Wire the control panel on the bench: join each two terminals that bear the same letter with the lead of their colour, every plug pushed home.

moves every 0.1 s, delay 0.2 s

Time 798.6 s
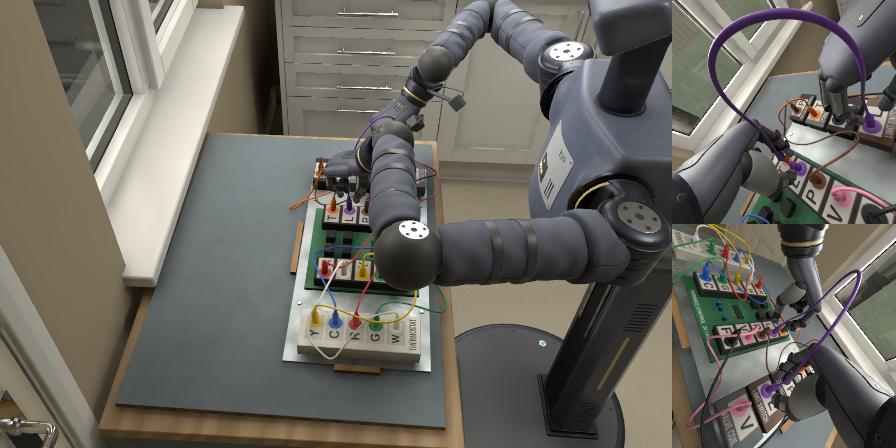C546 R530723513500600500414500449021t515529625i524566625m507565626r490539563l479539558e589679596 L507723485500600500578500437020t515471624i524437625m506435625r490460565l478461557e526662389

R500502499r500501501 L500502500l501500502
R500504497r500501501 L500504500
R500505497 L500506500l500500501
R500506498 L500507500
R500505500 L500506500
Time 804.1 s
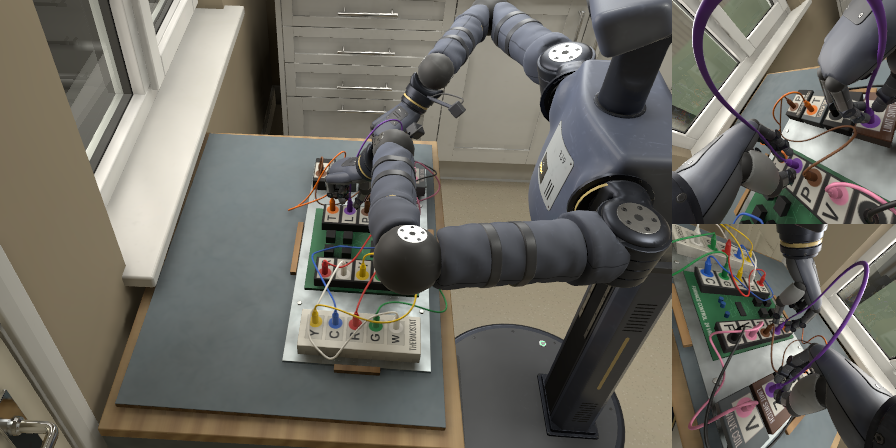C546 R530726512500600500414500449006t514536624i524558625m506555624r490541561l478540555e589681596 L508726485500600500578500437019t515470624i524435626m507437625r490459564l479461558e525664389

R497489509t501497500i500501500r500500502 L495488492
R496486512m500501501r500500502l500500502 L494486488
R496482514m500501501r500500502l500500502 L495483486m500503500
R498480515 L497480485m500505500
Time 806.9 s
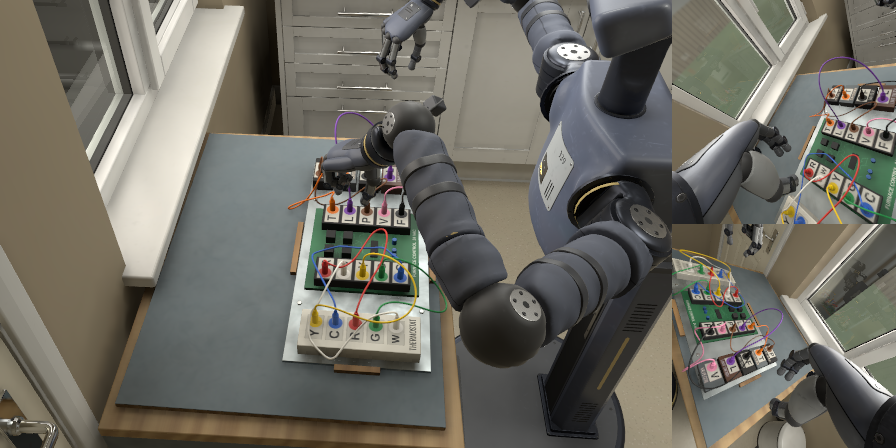C546 R535684542500600500414500449035t515522624i524572625m506572626r490540566l479539560e611670600 L508684444500600500578500437035t515478624i524429626m507428625r490460566l479461560e548649351

hold
hold
hold
hold
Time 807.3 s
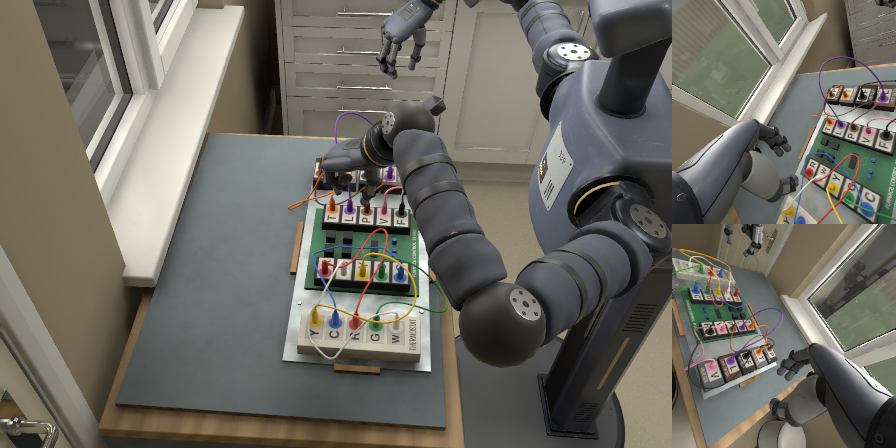C546 R535684542500600500414500449035t515522624i524572625m506572626r490540566l479539560e611670600 L508684444500600500578500437035t515478624i524429626m507428625r490460566l479461560e548649352

hold
hold
hold
hold
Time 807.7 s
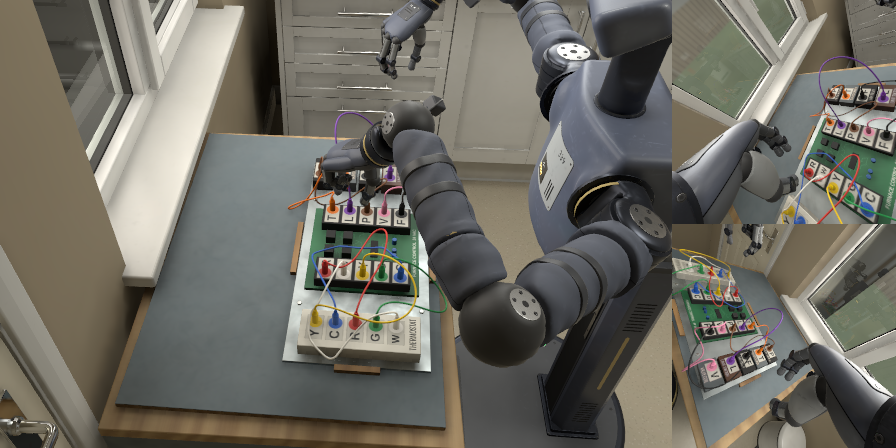C546 R535684542500600500414500449035t515522624i524572625m506572626r490540566l479539560e611670600 L508684444500600500578500437035t515478624i524429626m507428625r490460566l479461560e548649352

hold
hold
hold
hold
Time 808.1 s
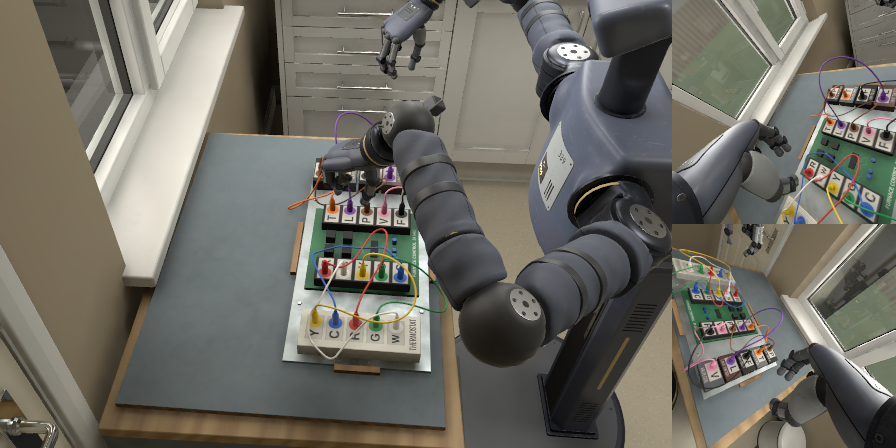C546 R535684542500600500414500449035t515522624i524572625m506572626r490540566l479539560e611670600 L508684444500600500578500437035t515478624i524429626m507428625r490460566l479461560e548649352

done
